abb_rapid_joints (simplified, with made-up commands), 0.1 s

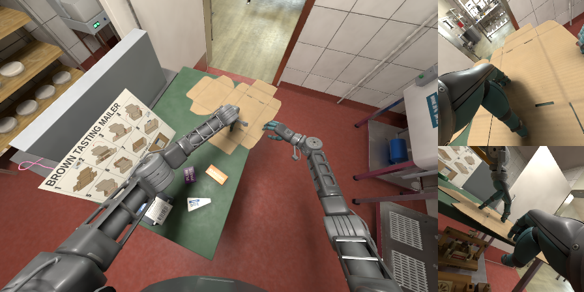R joints 25 28 -20 58 116 -51 -96, 636 -230 860, 39 51 -77, 46 62 64, 41, tips 15 19 124, 21 75 126, 4 75 126, -12 75 122. L joints 53 -1 -60 49 21 -53 39, 686 -40 875, 2 -1 -100, -98 20 -3, 96, tips 15 13 123, 21 -105 125, 4 -106 125, -13 -107 122. Torso joints 427. Base. Head 5 66. Camera 219 4 1568, 41 3 -91, 8 -100 0
T_ROB_R: MoveAbsJ [24.6,27.5,-20.0,57.9,116.4,-50.8,-96.0], v10, fine, tool0;
T_ROB_R: g_MoveTo 40.7;
T_ROB_R: Set_thumb [15.1,18.9,124.0];
T_ROB_R: Set_index [21.3,74.6,125.8];
T_ROB_R: Set_middle [4.1,74.6,125.6];
T_ROB_R: Set_ring [-12.4,75.0,121.8];
T_ROB_L: MoveAbsJ [53.4,-1.1,-60.0,48.8,21.0,-52.7,39.0], v10, fine, tool0;
T_ROB_L: g_MoveTo 96.0;
T_ROB_L: Set_thumb [15.1,12.7,122.9];
T_ROB_L: Set_index [21.0,-104.7,124.6];
T_ROB_L: Set_middle [3.9,-105.9,125.1];
T_ROB_L: Set_ring [-12.5,-106.8,121.6];
Set_torso [426.7];
Set_base [0.0,0.0,0.0];
Set_head [4.6,66.0];

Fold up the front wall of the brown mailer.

T_ROB_R: MoveAbsJ [27.5,24.2,-21.5,55.0,114.5,-49.3,-95.8], v300, fine, tool0;
T_ROB_R: g_MoveTo 41.2;
T_ROB_R: Set_thumb [15.3,18.9,124.0];
T_ROB_R: Set_index [21.4,74.7,126.0];
T_ROB_R: Set_ring [-12.5,75.2,121.8];
T_ROB_L: MoveAbsJ [53.0,-1.5,-60.1,47.5,20.7,-51.7,39.0], v60, fine, tool0;
T_ROB_L: Set_thumb [14.7,11.9,123.3];
T_ROB_L: Set_index [21.0,-106.0,123.8];
T_ROB_L: Set_middle [4.1,-106.7,125.4];
T_ROB_L: Set_ring [-12.6,-106.9,121.5];
Set_base [0.0,0.2,0.0];
